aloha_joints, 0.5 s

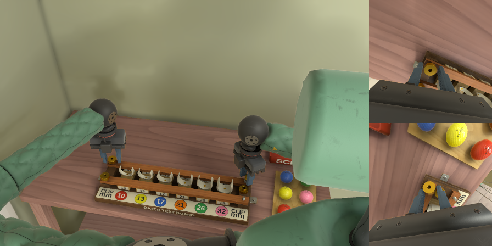R joints 48 29 -66 114 -124 104 143, 625 -15 69, 0 0 -100, -94 -34 0, 30. L joints 53 60 -65 101 71 -85 -146, 741 426 67, 0 0 -100, -6 -100 0, 37. Torso joints 811. Base. Camera -149 223 1022, 74 -4 -67, -6 -100 -1
[0.920, 1.056, -1.133, 1.765, 1.235, -1.485, -2.552, 0.34, 0.832, 0.509, -1.153, 1.994, -2.166, 1.813, 2.492, 0.28, 0.811, 0.000, 0.000, 0.000]

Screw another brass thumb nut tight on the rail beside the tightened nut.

[0.858, 1.038, -1.046, 1.762, 1.212, -1.524, -1.680, 0.34, 0.948, 0.546, -1.293, 1.991, -2.086, 1.708, 1.674, 0.33, 0.811, 0.000, 0.000, 0.000]
